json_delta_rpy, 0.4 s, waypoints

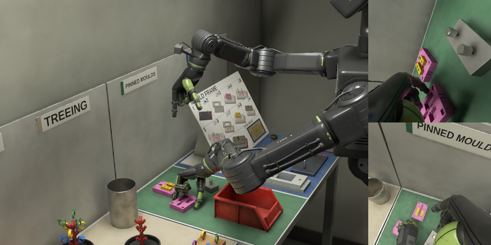R 554 -28 303, -23 43 -87, 84 -36 -40, 69, tips 15 -11 123, 15 103 125, 7 44 74, -10 41 66, -22 40 59. L 546 47 15, 22 46 -86, -91 42 -1, 50, tips 15 -2 125, 15 -91 125, 7 -44 74, -10 -40 66, -22 -39 59. Base. Camera 125 1388 847, 27 -89 -37, -96 -28 -4

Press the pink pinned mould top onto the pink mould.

{"right": {"position": {"x": 0.0, "y": -0.4, "z": 0.0}, "grip": 0.73, "thumb": {"thumb_x": 0.1, "thumb_y": -0.3, "thumb_z": -0.6}, "index": {"index_x": 0.1, "index_y": 1.5, "index_z": -0.4}, "middle": {"middle_x": 0.0, "middle_y": 0.0, "middle_z": 0.1}, "ring": {"ring_x": 0.0, "ring_y": 0.0, "ring_z": 0.2}, "little": {"little_x": 0.2, "little_y": 0.0, "little_z": 0.0}}, "left": {"position": {"x": 0.0, "y": 0.2, "z": 0.1}, "rotation": {"roll": -0.4, "pitch": 0.1, "yaw": 0.8}, "grip": 0.42, "thumb": {"thumb_x": 0.9, "thumb_y": -6.6, "thumb_z": 0.0}, "index": {"index_x": 0.0, "index_y": 9.4, "index_z": 0.0}, "middle": {"middle_x": 0.0, "middle_y": -0.1, "middle_z": -0.2}, "ring": {"ring_x": -0.1, "ring_y": 0.0, "ring_z": -0.1}, "little": {"little_x": 0.3, "little_y": 0.0, "little_z": -0.3}}, "base": {"forward": 0.0, "left": 0.2, "turn_left": 0.0}}
